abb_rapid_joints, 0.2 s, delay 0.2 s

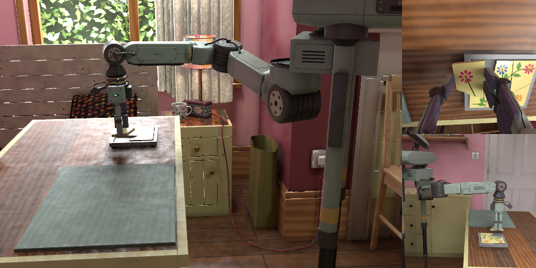R joints 48 102 -88 84 -81 94 12, 798 -70 835, 1 -6 -100, 40 -91 6, 53. Torso joints 558. Base. Camera 37 1240 1279, 33 -90 -30, -94 -34 -1
MoveAbsJ [48.4,102.4,-88.4,84.1,-80.8,94.5,12.4], vmax, fine, tool0;
g_MoveTo 53.2;
Set_torso [558.5];
Set_base [0.0,0.0,0.0];

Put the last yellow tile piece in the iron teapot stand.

MoveAbsJ [49.8,101.5,-90.0,82.6,-82.2,92.8,16.3], vmax, fine, tool0;
g_MoveTo 47.4;
